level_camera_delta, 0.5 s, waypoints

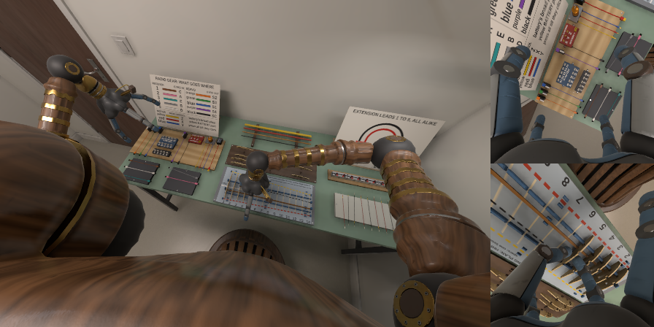R 37 781 292, -2 100 0, -97 -2 23, 9, tips 0 -14 180, 140 0 162, 0 14 179, -141 0 162. L -486 572 561, 32 94 13, 79 -18 -59, 195, tips 0 110 179, 110 0 179, 0 -110 179, -110 0 179. Base. Camera 1634, 0 87 50, 100 0 0

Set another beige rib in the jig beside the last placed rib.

R500475505500500500499t500501499i504500497m500500500r496500496 L499500501 B500500500
